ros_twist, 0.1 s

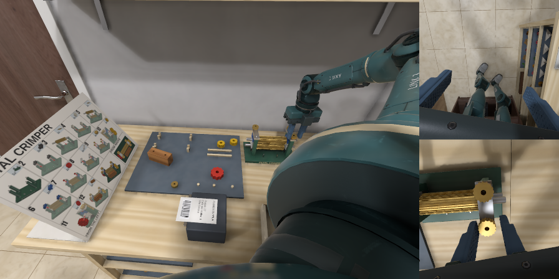R 290 -677 127, 0 0 -100, -60 -80 0, 33. L 360 329 298, 0 0 -100, 49 -87 0, 110. Base. Head -42 41. Camera 92 -56 593, 56 -51 -66, -67 -74 0

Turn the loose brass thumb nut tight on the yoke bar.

right_twist: {linear: {x: 0.000, y: 0.000, z: 0.000}, angular: {x: 0.00, y: 0.00, z: 1.77}}
right_gripper: {position: 0.000}
left_twist: {linear: {x: 0.000, y: 0.000, z: 0.000}, angular: {x: 0.00, y: 0.00, z: 0.00}}
left_gripper: {position: 0.110}
cmd_vel: {linear: {x: 0.000, y: 0.000}, angular: {z: 0.00}}
head: {pan: 0.00, tilt: 0.00}
